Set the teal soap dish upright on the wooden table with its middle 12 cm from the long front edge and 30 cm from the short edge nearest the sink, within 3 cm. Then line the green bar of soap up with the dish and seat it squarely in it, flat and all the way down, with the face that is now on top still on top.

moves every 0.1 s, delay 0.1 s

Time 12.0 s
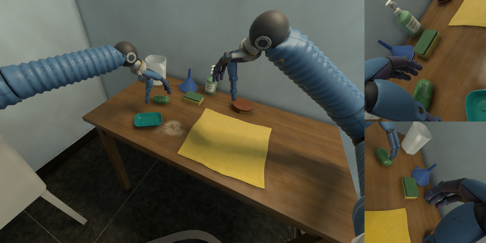C543 R543576381500600500471500596116t515473639i523611642m506611642r489611637e652584327 L472610409496600496422494438111t513494647i525369635m506365640r487368633e368558311

L500500514500518500500
L501499515500519500500
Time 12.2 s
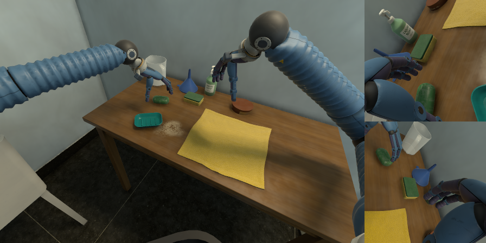C542 R543576381500600500471500596116t515473639i523611642m506611642r489611637e652585327 L472610412496600498416495446111t513494647i525369635m506365640r487368633e371559313

L500499515500519500500
L500499514500519500500
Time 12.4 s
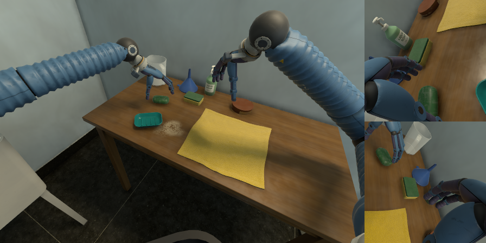C542 R543576381500600500471500596116t515473639i523611642m506611642r489611637e652585327 L472610416495600498408495461111t513494647i525369635m506365640r487368633e375562316

L500499514500518500500
L500499515500518500500
